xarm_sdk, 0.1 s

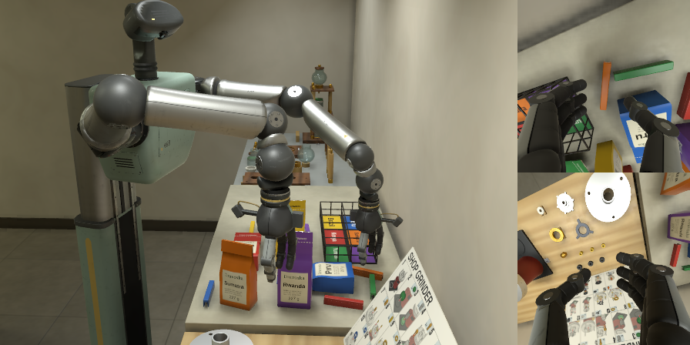R 541 -357 265, 0 0 -100, 0 100 0, 38, tips 0 -29 145, 23 27 147, 0 27 147, -23 27 147. L 672 134 77, 2 5 -100, -14 -99 -5, 56, tips 0 40 145, 23 -34 147, 0 -34 147, -23 -34 147. Base. Camera 843 -1321 821, -31 89 -32, 95 33 -1
right.set_servo_cartesian([541.4, -356.6, 265.4, 179.9, -0.1, 180.0])
right.set_gripper_position(256)
right.move_thumb(0.0, -28.7, 145.1)
right.move_index(23.0, 27.0, 146.6)
right.move_middle(0.0, 27.0, 146.6)
right.move_ring(-23.0, 27.0, 146.6)
left.set_servo_cartesian([672.0, 134.5, 76.7, -177.2, -0.8, -8.3])
left.set_gripper_position(376)
left.move_thumb(0.0, 39.9, 145.0)
left.move_index(23.0, -33.6, 146.8)
left.move_middle(0.0, -33.5, 146.9)
left.move_ring(-23.0, -33.6, 146.8)
base.move(0.0, 0.0, 0.0)

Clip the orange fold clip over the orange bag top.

right.set_servo_cartesian([541.7, -356.8, 265.2, 180.0, 0.0, 180.0])
right.set_gripper_position(259)
right.move_thumb(0.0, -29.0, 145.4)
right.move_index(23.0, 27.5, 146.8)
right.move_middle(0.0, 27.5, 146.8)
right.move_ring(-23.0, 27.5, 146.8)
left.set_servo_cartesian([672.7, 134.0, 73.7, -177.2, -0.9, -8.2])
left.set_gripper_position(356)
left.move_thumb(0.0, 37.7, 145.0)
left.move_index(23.0, -32.8, 146.8)
left.move_middle(0.0, -32.0, 146.9)
left.move_ring(-23.0, -32.8, 146.8)
